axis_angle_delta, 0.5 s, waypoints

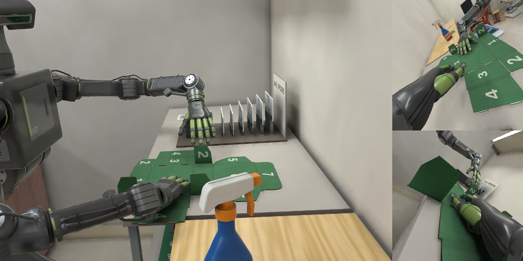R 471 -125 780, 9 45 -89, 21 86 46, 32, tips 67 89 85, 32 132 108, 6 141 113, -21 133 109, -47 111 95. L 546 177 874, -2 -16 -99, -16 98 -15, 26, tips 69 -87 87, 30 -119 116, 6 -137 117, -19 -120 117, -43 -101 102. Base. Camera 607 -1010 1272, -4 96 -29, 100 3 -7

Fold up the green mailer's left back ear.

right position: -0.1 -0.2 -1.6; rotation: -0.99 -0.07 -0.11 3.1; gripper: 3.8; thumb: 0.1 -1.0 1.0; index: 0.0 0.0 0.0; middle: -0.1 -0.7 0.6; ring: 0.0 -0.5 0.4; little: 0.0 0.1 0.0
left position: -0.1 -5.4 -2.3; rotation: -0.92 -0.14 0.36 0.4; gripper: 2.1; thumb: -0.1 -0.1 0.0; index: 0.0 -0.1 0.0; middle: -0.2 1.1 0.6; ring: 0.0 0.0 0.0; little: 0.0 0.0 0.0
base: 0.0 0.0 0.0
